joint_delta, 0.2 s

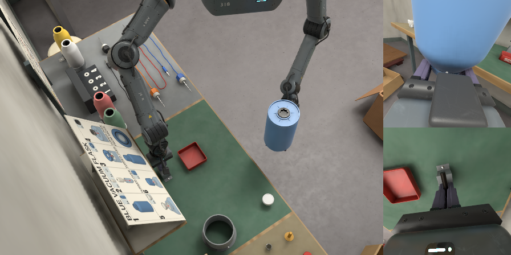R joints 81 40 -122 69 -51 2 -86, 535 -381 70, 4 -6 -100, 49 -87 7, 9. L joints -7 16 -38 70 21 31 19, 461 108 34, 92 -39 0, -39 -92 0, 67. Torso joints 498. Camera 1210 -149 1627, -48 -6 -88, 5 100 -9

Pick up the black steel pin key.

R522514504526481496504491 L501500500500500500500492
